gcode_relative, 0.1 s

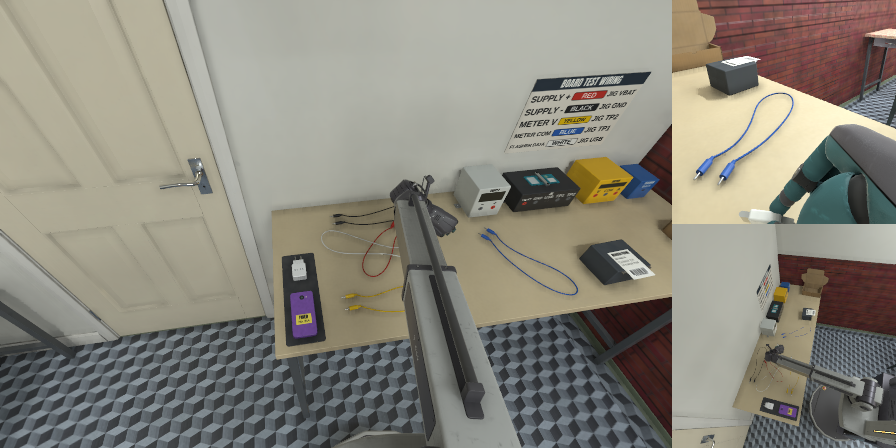R 772 -214 79, 41 -49 -77, -76 -65 1, 0, tips 13 37 122, 17 53 120, 7 33 70, -8 28 64, -17 31 56. Base. Head 0 46. Camera 34 174 849, 69 0 -72, 0 -100 0

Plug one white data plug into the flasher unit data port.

G91 G1 X-0.3 Y-0.4 Z0.1
M100 (base) 2.8 -11.3 0.0
